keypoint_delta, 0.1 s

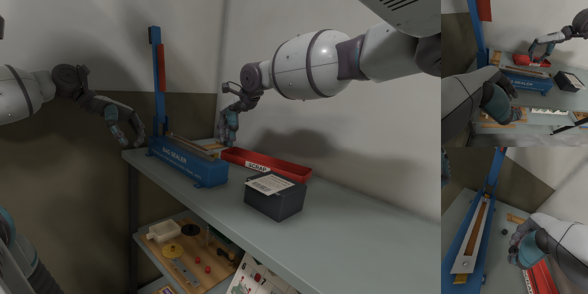R 48 221 823, 0 100 0, -35 0 94, 18, tips 22 39 153, 33 78 154, 8 76 154. L -255 228 738, 53 70 -47, -58 -11 -81, 30, tips 21 -33 153, 30 -83 155, 6 -83 155. Base. Camera 334, 3 29 96, 99 -10 0

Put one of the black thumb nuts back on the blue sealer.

R486475475492499511505499485t499513496i499494498m500494498 L500500500497499496503500503t500500500i500500500m500500500 B500500500
